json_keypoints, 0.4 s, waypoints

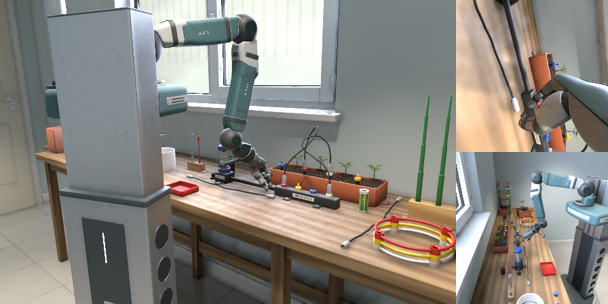R 387 -273 56, -4 -50 -87, 100 -8 0, 14, tips 15 27 124, 15 67 125, 6 44 74. Base. Camera -791 -603 459, 90 37 -22, 37 -93 -2
{"arm": {"points": [392.4, -213.7, 159.7, 370.5, -271.9, 55.7, 404.2, -274.6, 55.6], "thumb": [15.1, 26.7, 124.3], "index": [15.4, 67.4, 125.2], "middle": [6.1, 43.6, 74.2]}, "base": [0.0, 0.0, 0.000]}

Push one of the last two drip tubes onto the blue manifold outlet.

{"arm": {"points": [393.6, -213.0, 153.0, 372.3, -271.2, 48.9, 405.9, -273.8, 49.0], "thumb": [14.8, 25.9, 124.8], "index": [14.5, 67.8, 125.6], "middle": [6.0, 43.6, 74.1]}}
